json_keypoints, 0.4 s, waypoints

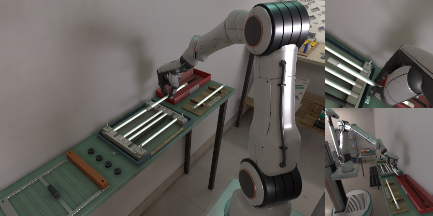R 593 -272 963, 3 -1 -100, 100 -9 3, 0, tips 21 54 176, 23 81 178, 9 63 89, -14 60 80, -31 59 72. Base. Camera 2 470 1570, 53 -62 -58, -77 -64 -2
{"arm": {"points": [589.7, -271.0, 1083.4, 583.5, -271.6, 963.1, 603.4, -273.3, 963.8], "thumb": [21.3, 53.6, 176.1], "index": [22.8, 80.7, 177.8], "middle": [9.4, 63.4, 89.2], "ring": [-14.0, 60.4, 79.7], "little": [-31.1, 58.9, 71.9]}, "base": [0.0, 0.0, 0.000]}

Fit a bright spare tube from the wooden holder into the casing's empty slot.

{"arm": {"points": [628.0, -127.4, 1074.0, 621.8, -127.2, 953.7, 642.2, -128.9, 954.4], "thumb": [23.3, 67.5, 172.1], "index": [25.0, 67.4, 173.3], "middle": [9.3, 62.8, 89.6], "ring": [-14.2, 60.7, 79.5], "little": [-30.5, 58.9, 71.8]}, "base": [0.0, -0.1, 0.000]}
